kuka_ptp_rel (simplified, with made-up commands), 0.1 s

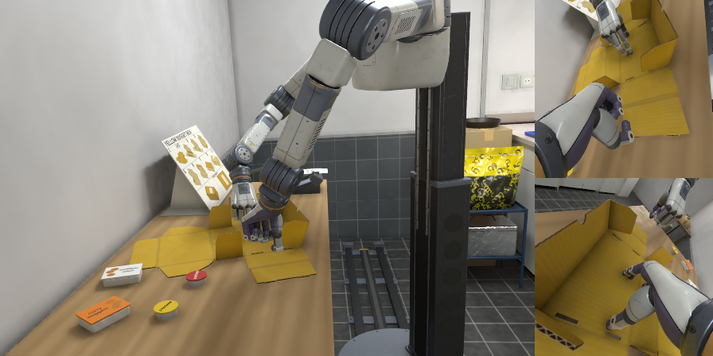R joints 45 25 -84 70 -90 39 119, 475 -35 815, 1 1 -100, 3 100 1, 95, tips 16 -9 124, 24 101 126, 7 100 124, -10 41 65, -21 40 59. L joints 85 41 -147 86 8 12 61, 475 251 860, 0 7 -100, -35 94 6, 0, tips 17 -26 106, 20 -35 72, 6 -43 75, -10 -40 66, -21 -39 59. Torso joints 875. Base. Camera 633 1199 1275, -17 -96 -24, -98 19 -7

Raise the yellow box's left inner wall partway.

R: PTP_REL {A1 -0.01, A2 -0.01, A3 0.05, A4 -0.08, A5 0.10, A6 0.04, A7 -0.13}
R: GRIP(92.1)
L: PTP_REL {A1 -2.89, A2 0.22, A3 1.61, A4 -2.38, A5 -0.46, A6 0.62, A7 -1.60}
